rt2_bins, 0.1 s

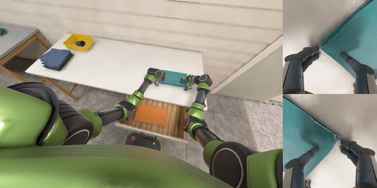R 682 -268 824, 14 13 -98, -73 -65 -19, 55, tips 0 -37 145, 12 36 147, -12 35 147. L 671 -43 825, 14 -13 -98, 71 -67 19, 55, tips 0 37 146, 12 -35 146, -12 -36 147. Base. Camera 99 13 1583, 47 11 -88, 22 -97 0

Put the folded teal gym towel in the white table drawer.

0 129 128 126 128 128 128 142 128 128 128 128 128 128 128 128 128 129 128 127 128 128 128 143 128 128 128 128 128 128 128 128 128 128 128 128
